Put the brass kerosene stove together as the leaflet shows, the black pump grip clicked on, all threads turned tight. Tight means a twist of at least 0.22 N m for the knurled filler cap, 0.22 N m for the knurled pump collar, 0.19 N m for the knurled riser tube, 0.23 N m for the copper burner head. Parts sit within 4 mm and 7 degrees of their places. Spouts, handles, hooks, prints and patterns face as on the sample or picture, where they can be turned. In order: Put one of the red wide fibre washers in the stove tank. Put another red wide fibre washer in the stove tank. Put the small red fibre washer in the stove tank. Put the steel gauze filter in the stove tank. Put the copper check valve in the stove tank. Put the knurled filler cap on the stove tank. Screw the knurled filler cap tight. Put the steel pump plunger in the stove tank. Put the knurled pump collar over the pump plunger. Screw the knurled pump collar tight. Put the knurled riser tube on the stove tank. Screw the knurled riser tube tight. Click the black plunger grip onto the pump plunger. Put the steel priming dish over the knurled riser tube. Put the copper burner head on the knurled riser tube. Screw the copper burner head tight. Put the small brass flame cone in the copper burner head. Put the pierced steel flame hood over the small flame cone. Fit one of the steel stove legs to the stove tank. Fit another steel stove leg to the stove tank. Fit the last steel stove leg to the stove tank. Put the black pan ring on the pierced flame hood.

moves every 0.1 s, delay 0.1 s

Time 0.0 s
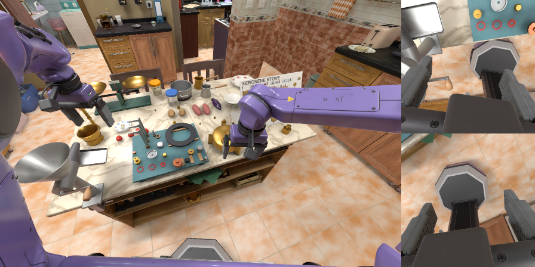C549 R534604318500600500600500496094e603528274 L414583336500600500600500496094e456507267 E502549

hold
B500500497
B500500490
B500500478
R501500500 B500500466
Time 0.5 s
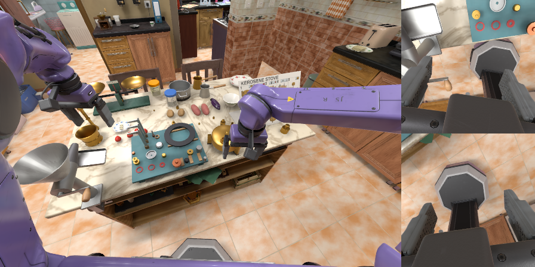C549 R534604318500600500600500496094e603528274 L414583336500600500600500496094e457507267 E502549

L502499500 B500500455
L503499501 B500500445
R502500499 B500500436
B500500429
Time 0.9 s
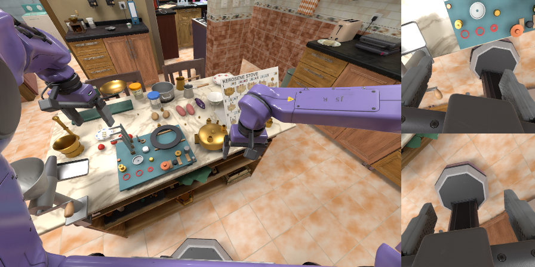C549 R534604318500600500600500496094e602528277 L414583336500600500600500496094e455507266 E502549

L501500500 B500500423
B500500418
L501500500 B500500414
B500500412
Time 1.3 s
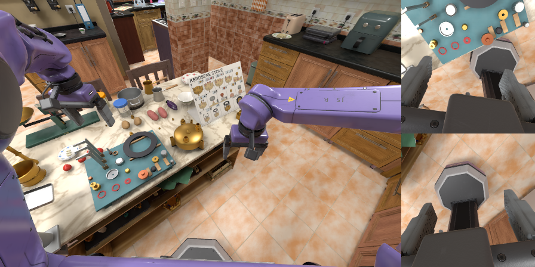C549 R535604318500600500600500496094e604528274 L414583336500600500600500496094e457508267 E502549

B500500412
B500500413
B500500416
B500500420
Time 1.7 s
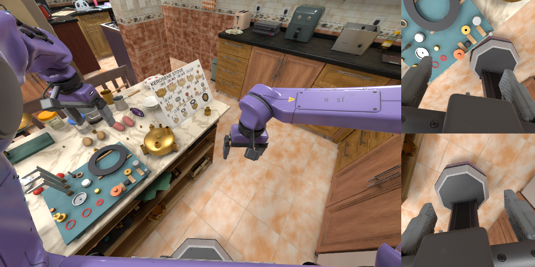C549 R535604318500600500600500496094e602528277 L414583336500600500600500496094e455508265 E502549

B500500426
B500500434
L499500499 B500500442
B500500452
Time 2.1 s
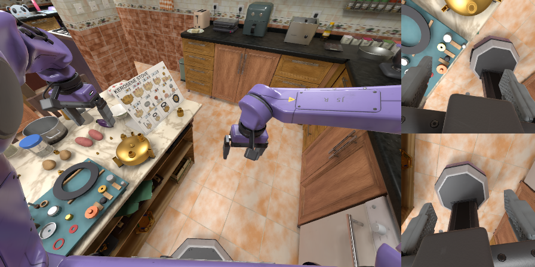C549 R535604318500600500600500496094e602528276 L414583336500600500600500496094e455508266 E502549

L498500499 B500500462
R499500500 B500500473
B500500484
R498500501 L498500499 B503500494
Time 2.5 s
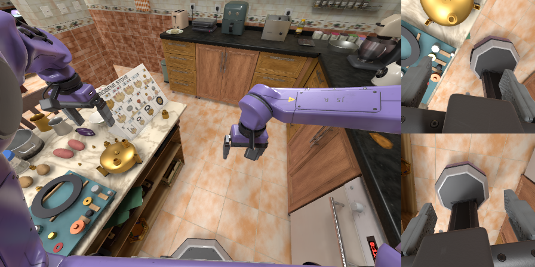C549 R535604318500600500600500496094e603528275 L414583336500600500600500496094e456508267 E502549

B513500500
B528500501
R499501503 B544500501
B556500500
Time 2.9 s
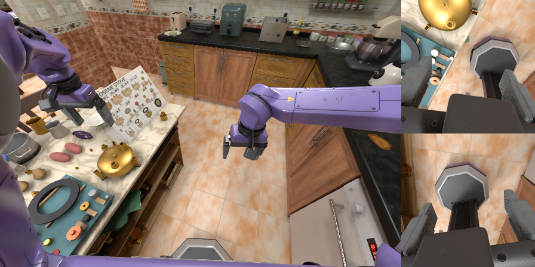C548 R534604319500600501600500496094e603529275 L414582337500600501600500496094e457508267 E502549

B563500500
B563500500
B558500500
B548500500
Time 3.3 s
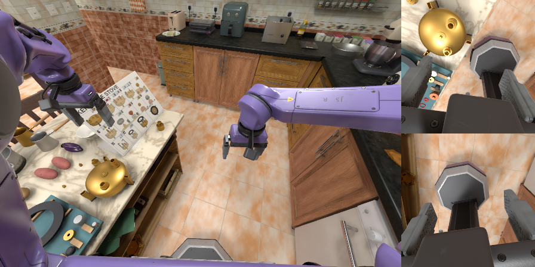C549 R534605317500600500600500496094e603528270 L414583336500600500600500496094e456507263 E502549

B535500500
B519500500
B506500504
B499500514
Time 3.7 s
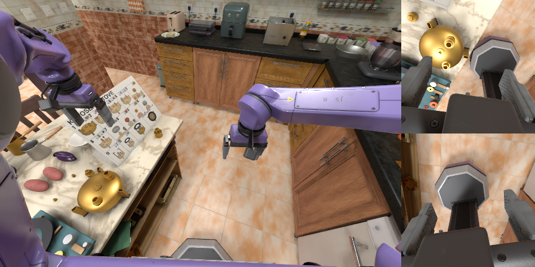C549 R534605317500600499600500496094e603528273 L414583336500600499600500496094e456507265 E502549

B498500529
L498500498 B500500544
R498501503 B500500556
L497502502 B501500566
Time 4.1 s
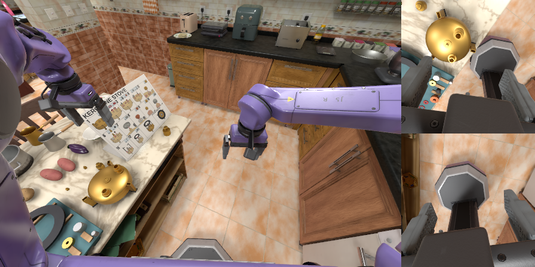C548 R534604318500600500600500496094e603528275 L414582336500600500600500496094e456508268 E502549

R498500501 B500500574
B500500579
B499500582
B500500583
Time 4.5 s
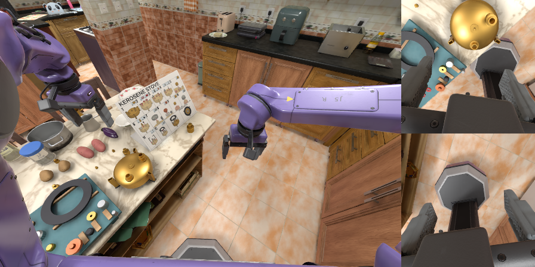C549 R534604318500600500600500496094e604528272 L413583336500600500600500496094e458507268 E502549

L500500500 B500500582
B500500577
B500500569
B500500559
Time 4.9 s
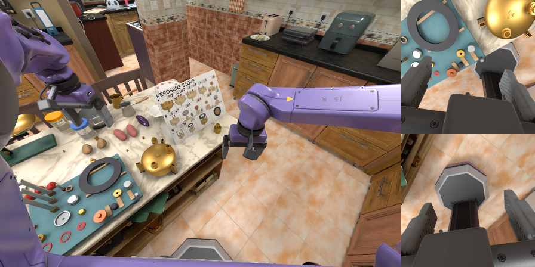C549 R534604318500600500600500496094e604528272 L413583336500600500600500496094e457507267 E502549

L501499499 B500500548
B500500535
R502500500 L502500501 B500500521
hold
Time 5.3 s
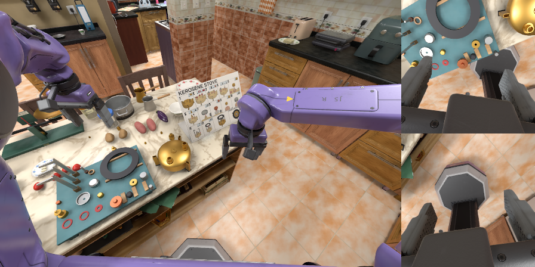C549 R534604318500600500600500496094e604528274 L413583336500600500600500496094e457507267 E502549

L502500501
R502500499
hold
hold
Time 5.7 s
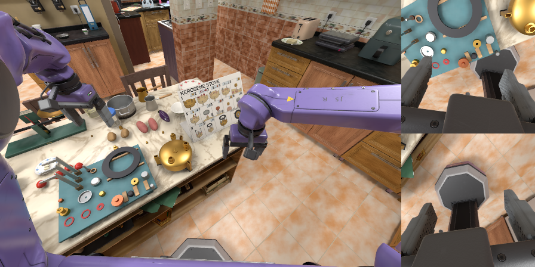C549 R534604318500600500600500496094e603528275 L413583336500600500600500496094e456507267 E502549

L500500500
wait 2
E506500
E527500
E558501
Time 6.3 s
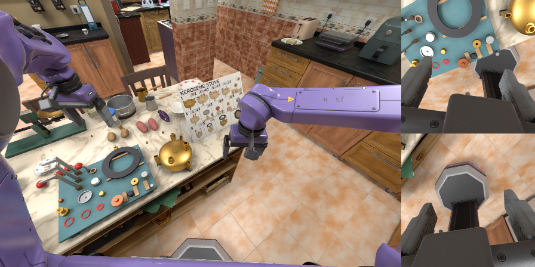C549 R535604318500600500600500496094e603528274 L414583336500600500600500496094e456507267 E502549

E588501
E602502
E594502
E566501
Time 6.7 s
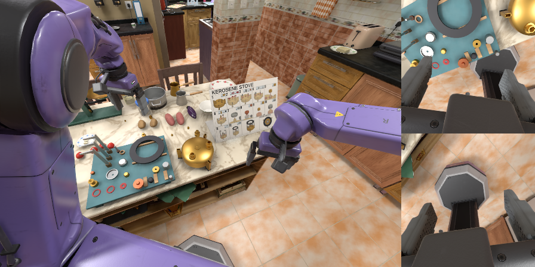C549 R557604305500600500595500469094e611528244 L446583356500600500595500469094e468507277 E518549

hold
hold
hold
hold
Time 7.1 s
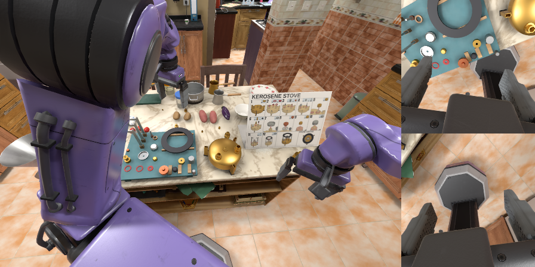C549 R572604291500600500586500449094e612528219 L476583365500600500586500449094e479507284 E531549

hold
hold
R493506508506494502489 L492510496500500500496
R486513517514487504466 L484520491500501500489
R476525529525477505500 L472536484
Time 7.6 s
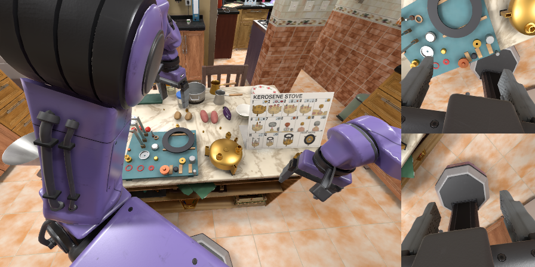C549 R572605291499600502587502450068e612528219 L475584365500600500586500448083e480507284 E531549

R468532539534470505478 L463547479500502500493
R462538546541465503500 L457556476500502500500e494499505
R457538549545464501478 L455559474500502500493e493500510
R457536547545466498500 L456558475500502500500
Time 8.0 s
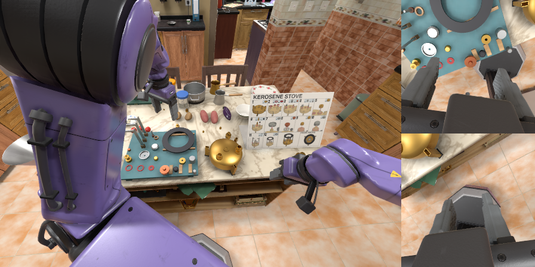C549 R564614303491594533597516480023e616535220 L465597359500600500585500447069e478507284 E531549

R458534542543468496490 L457556476500502501493
R461532536539472494500 L458555476500502501500
R465532531536476493495 L457556475500502501493
R472530525530482494500 L455559473500502501500
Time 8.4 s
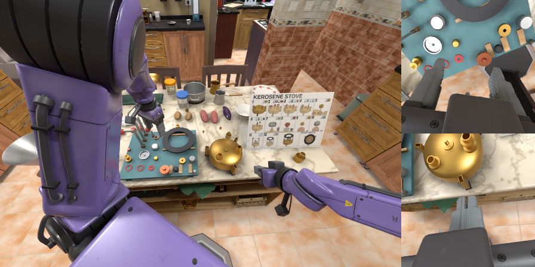C549 R553625316480574564598511518000e618544228 L452614352500600500583500445055e474507289 E531549

R480526518523488495500 L454560473500502500493
R487519511 L454561473500502501500e459512542
L454561473500502500496e452516543
R497505502 L457559474500502501500
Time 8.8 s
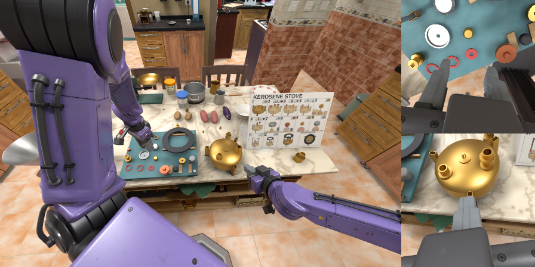C549 R546632321474559577595501532000e620560234 L439632344501600500582499443044e464508300 E531549

L461556477500502501500
R500501500501500500500 L470549482
L479541487
L488528493
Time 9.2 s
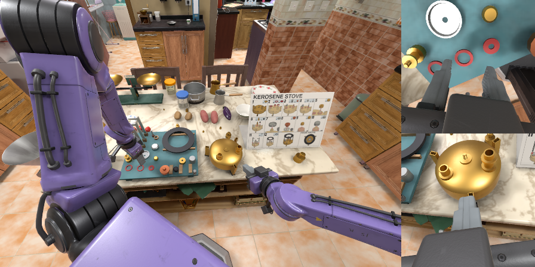C549 R546633321474558577595500532000e621563234 L428649338500600499581500442044e449515312 E531549

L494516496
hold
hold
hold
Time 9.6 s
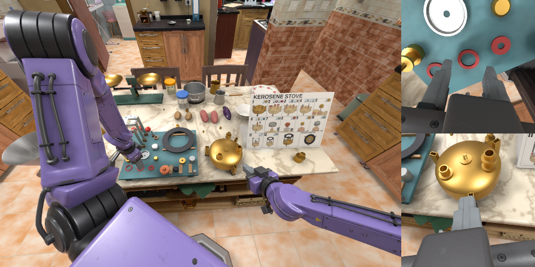C549 R546633321474557578595500532000e621563234 L425654336500600500581500441044e442519316 E531549

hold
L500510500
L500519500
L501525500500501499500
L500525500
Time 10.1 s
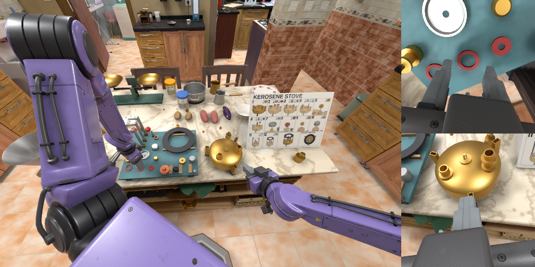C549 R546633322474557578595500532000e620563235 L425656336500600500581500441044e441521318 E531549

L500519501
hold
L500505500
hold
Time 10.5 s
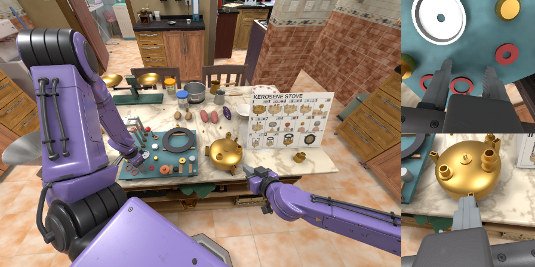C549 R546633321474557578595500532000e621563234 L425663336500600500581499441044e437526321 E531549

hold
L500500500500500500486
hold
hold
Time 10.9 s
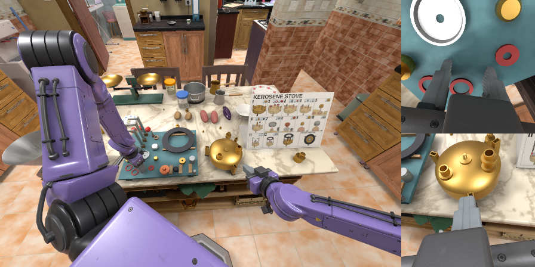C549 R546633322474557578595500532000e621563234 L425663336500600500581499441042e436526321 E531549

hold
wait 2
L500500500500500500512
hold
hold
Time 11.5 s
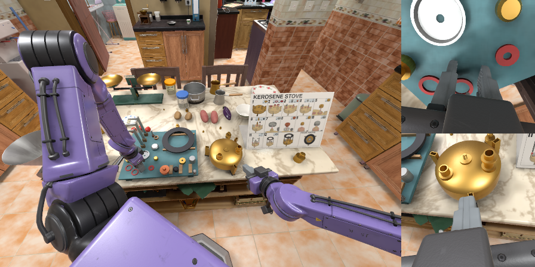C549 R546633322474557578595500532000e621563234 L425663336500600500581499441041e436526321 E531549

hold
L501495500
L500487500
L499479499501494500500
L497476496500483501500
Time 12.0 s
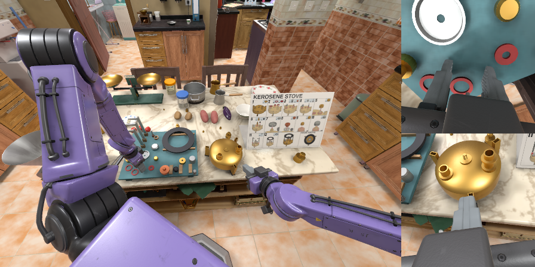C549 R546633321474557578595500532000e621563234 L426661336501600500581499441042e437525321 E531549

L495478494500470501500
L493484492500459500500
L492490491500452500500
L491495491500448500500e510497499
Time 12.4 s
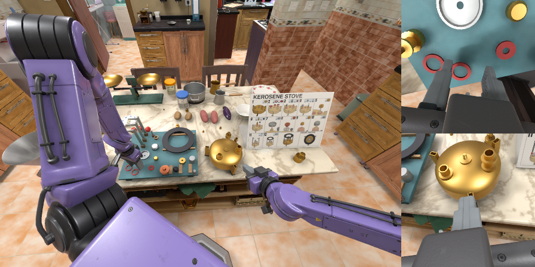C549 R546633322474557578595500532000e620563235 L424655335500600500594500466042e441520317 E531549

L491497491500449500500e511500502
L492498491500452500500
L493499493500460500500
L495500495500469500500
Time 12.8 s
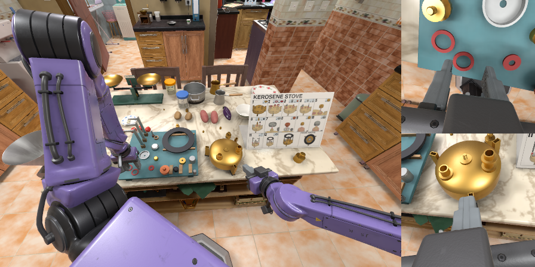C549 R546633322474557578595500532000e621563234 L422654332500600500598500518042e444520317 E531549

L496500496500479500500
hold
hold
L500500499500498500500
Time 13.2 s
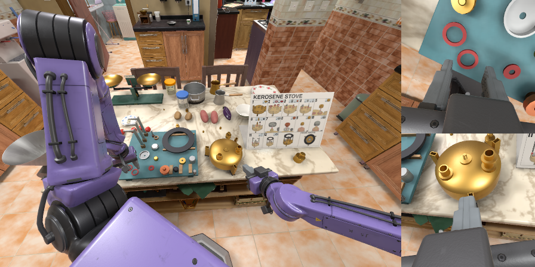C549 R546633322474557578595500532000e621563234 L420654331500600500592500539042e445520317 E531549

L500500500
hold
hold
L500510500
L500519500
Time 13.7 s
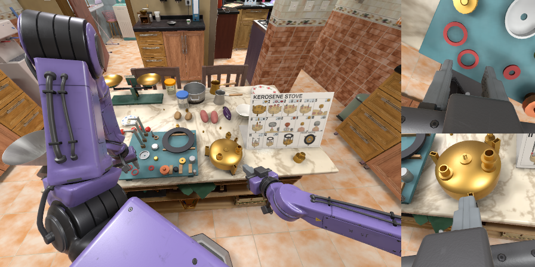C549 R546633322474557578595500532000e621563234 L420654331500600500591500541042e445520317 E531549

L500526500
L500526500
L500519500
L500511500
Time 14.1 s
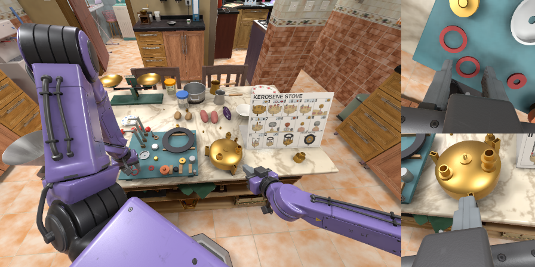C549 R546633321474557578595500532000e621563234 L420661331500600500591500541042e439524320 E531549

hold
hold
hold
L500501500500500500488
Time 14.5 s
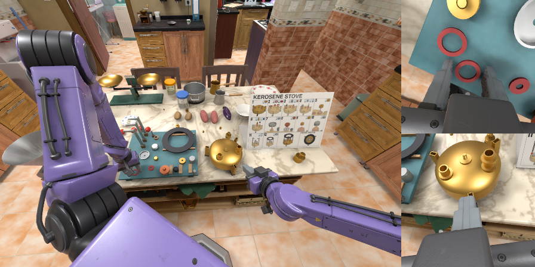C549 R546633322474557578595500532000e620563234 L420663331500600500591500541042e435526321 E531549

hold
hold
L500500500500500500495
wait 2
L500492500
L501482500
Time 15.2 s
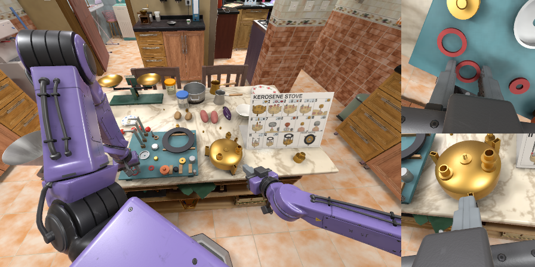C549 R546633322474557578595500532000e621563234 L420663331500600500591500541033e435526321 E531549

L507469500500501500500
L516461502500502500500
L532461504500505500500
L547467506500507500500e567480477
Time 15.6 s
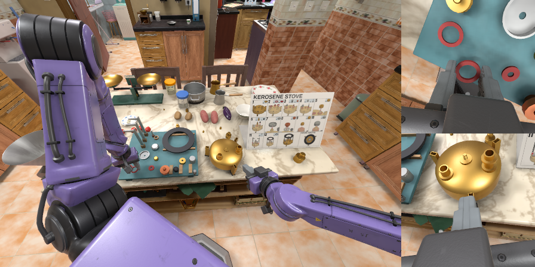C549 R546633322474557578595500532000e621563234 L423655331500600500592500540033e443521318 E531549

L561476508499509500500e568487477
L569484510499510500500e566493477
L574490510500511500500e561497475
L576493510500511499500
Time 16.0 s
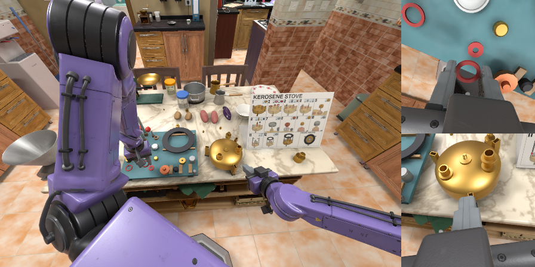C549 R546633322474557578595500532000e620563234 L440647334499600500595501531033e463516311 E531549

L577493510500511499500
L577493511500511499500
L578493511500511499500e539504472
L578494511500511499500e527502477
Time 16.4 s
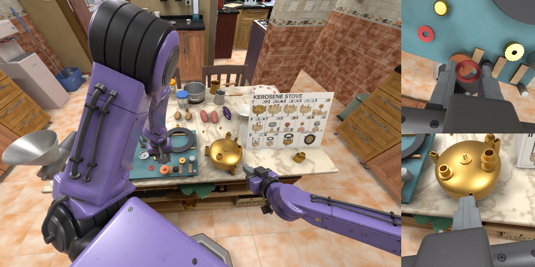C549 R546633322474557578595500532000e620563235 L462645337499600500598501521033e480516303 E531549

L579494511500511499500e516500483
L578493512500511499500e510501489
L578493512500512499500e508502494
L578493512500511499500e506504499
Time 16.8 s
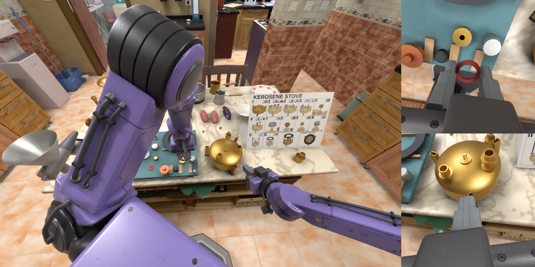C549 R546633322474557578595500532000e620563235 L485643340499600500600501509033e488517296 E531549

L578493512500511499500e506506504
L577494512500511499500e505509509
L572496511500510499500e505512513
L564500510500509499500e505514516
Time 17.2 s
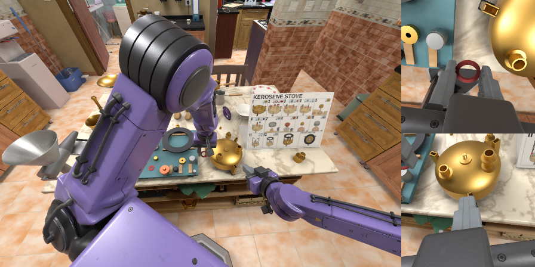C549 R546633322474557578595500532000e620563235 L508641344499600500600501498033e490519296 E531549

L549506507500507499500e504515518
L534510505501505499500e502514518
L519510503
hold
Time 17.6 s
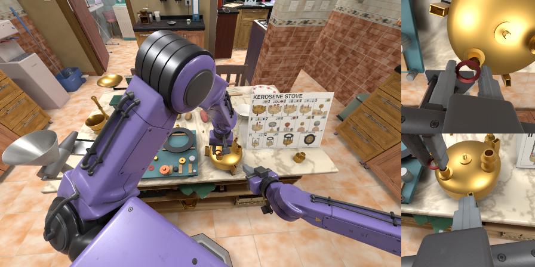C549 R546633322474557578595500532000e620563234 L522643346499600500600501490033e492523301 E531549

hold
hold
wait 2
L500502500
L500505500
